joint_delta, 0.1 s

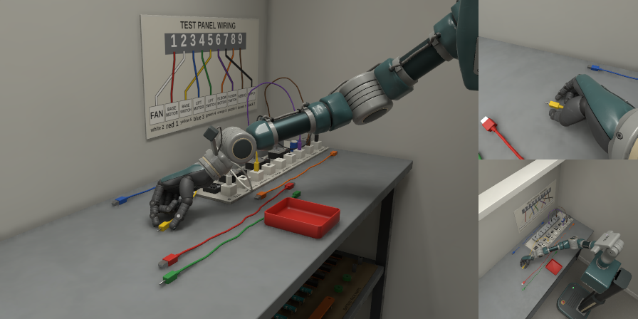R joints 50 7 -76 59 51 -24 54, 600 200 14, -13 62 -77, 98 21 0, 12, tips 16 27 124, 16 66 126, 6 43 74, -10 40 66, -21 39 59. Torso joints 780. Base. Camera 13 854 399, 51 -81 -28, -85 -53 1

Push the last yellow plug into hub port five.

R499500502504493496505493t499505500i500495500m500500500r500500500l501500500 B500500500
